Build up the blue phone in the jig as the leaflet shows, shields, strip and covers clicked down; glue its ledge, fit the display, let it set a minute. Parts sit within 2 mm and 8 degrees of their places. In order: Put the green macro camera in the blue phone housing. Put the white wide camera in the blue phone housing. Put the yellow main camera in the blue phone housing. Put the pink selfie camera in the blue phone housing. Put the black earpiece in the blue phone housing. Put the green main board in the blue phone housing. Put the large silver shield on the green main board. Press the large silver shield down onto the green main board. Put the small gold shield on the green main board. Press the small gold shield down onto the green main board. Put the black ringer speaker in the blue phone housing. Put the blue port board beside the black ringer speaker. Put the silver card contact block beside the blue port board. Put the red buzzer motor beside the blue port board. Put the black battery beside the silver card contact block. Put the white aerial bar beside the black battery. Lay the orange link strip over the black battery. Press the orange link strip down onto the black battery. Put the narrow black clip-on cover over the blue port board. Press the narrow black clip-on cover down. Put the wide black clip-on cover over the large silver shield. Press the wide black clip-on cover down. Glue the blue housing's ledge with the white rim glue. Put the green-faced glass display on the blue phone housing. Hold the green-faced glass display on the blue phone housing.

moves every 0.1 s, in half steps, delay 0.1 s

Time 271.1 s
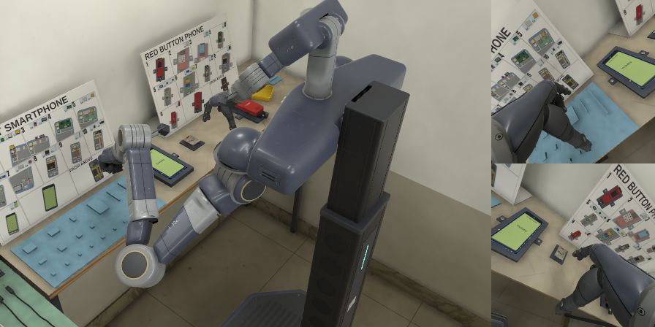C540 R490740583500600500422500563096t515488623i524605625m507606626r490540567l478539560e561678625 L425741519500600500567500426072t515512623i515394624m506457574r490460566l478460559e451731433

hold
hold
R502500500
hold
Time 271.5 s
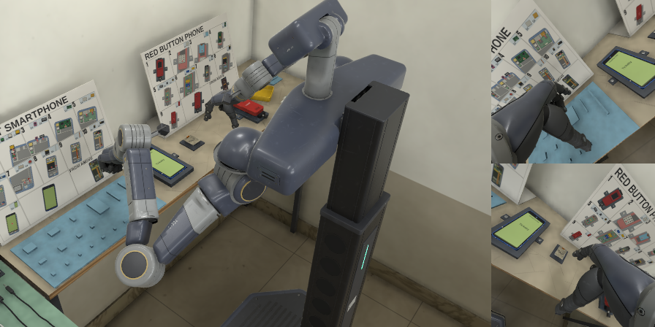C540 R490740583500600500421500561096t515488623i524605625m507606626r490540567l478539560e563679626 L425741519500600500568500426072t515512623i515394624m506457574r490460566l478460559e450731433

hold
hold
hold
hold
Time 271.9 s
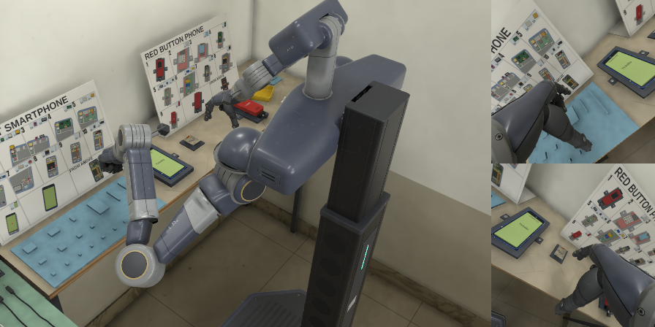C540 R491740583500600500421500561096t515488623i524605625m507606626r490540567l478539560e564679626 L425741519500600500567500426072t515512623i515394624m506457574r490460566l478460559e450731433

hold
hold
hold
hold
